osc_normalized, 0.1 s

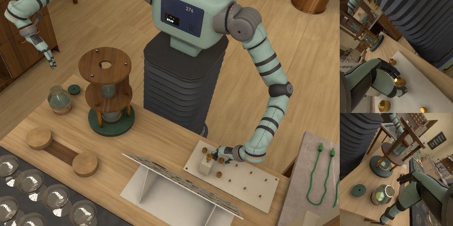R 434 -429 232, 0 0 -100, 21 98 0, 81, tips 9 -12 102, 18 91 103, 4 93 105. L 326 387 26, 0 0 -100, -4 100 0, 32, tips 13 -17 104, 18 -62 105, 4 -61 106. Base. Camera 1005 438 1115, -56 -26 -79, -51 85 8

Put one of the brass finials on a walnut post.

[0.000, 0.000, 0.000, 0.000, 0.000, 0.000, -1.00, 0.000, 0.000, 0.000, 0.000, 0.000, 0.000, 0.000, 0.000, 0.000, -0.001, 0.001, -0.002, 0.000, 0.000, 0.000, 0.53, 0.000, 0.000, 0.000, 0.000, 0.000, 0.000, 0.000, 0.000, 0.000, 0.000, 0.000, 0.000]
